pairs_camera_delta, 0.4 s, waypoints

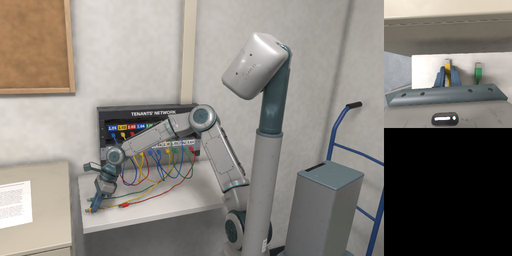R -374 303 1140, -43 90 8, -43 -29 86, 13. Base. Camera 660, 5 -95 -30

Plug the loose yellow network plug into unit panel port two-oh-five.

position x=+35 y=-37 z=-21 rotation rx=-0.3 ry=+5.5 rz=+1.7 grip=-13 | base forward=+0 left=+0 turn_left=+0.0
